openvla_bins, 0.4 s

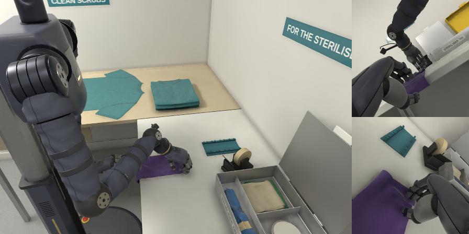R 14 219 1004, 1 83 56, 99 -10 13, 23, tips 15 28 125, 21 66 125, 4 66 125, -13 66 122, -28 68 109. L -209 242 990, 83 44 34, -55 71 44, 34, tips 15 -22 124, 21 -71 126, 4 -72 125, -12 -72 122, -28 -74 109. Base. Camera 1611, -1 -83 -56

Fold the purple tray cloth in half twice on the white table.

123 130 128 128 128 128 59 128 128 128 128 128 128 128 128 128 128 128 128 128 128 128 128 128 128 128 128 128 89 128 128 128 128 128 128 128 128 128 128 128 128 128 128 128 128 128 128
